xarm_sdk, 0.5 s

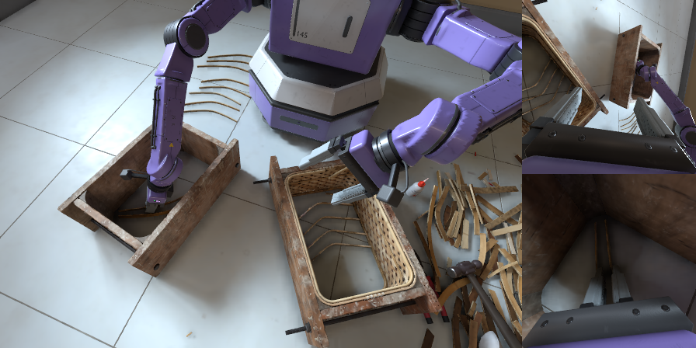R 685 -365 23, 32 -37 -87, -84 -54 -8, 16. L 606 111 355, 16 -60 -79, -20 -80 57, 94. Camera 885 71 792, -49 -16 -86, -34 94 2
right.set_servo_cartesian([685.1, -364.9, 23.1, -174.6, -28.6, -60.0])
right.set_gripper_position(144)
left.set_servo_cartesian([606.0, 111.1, 355.1, 144.2, -14.4, -3.8])
left.set_gripper_position(850)

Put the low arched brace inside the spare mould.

right.set_servo_cartesian([685.8, -365.1, 63.7, -174.6, -28.6, -60.0])
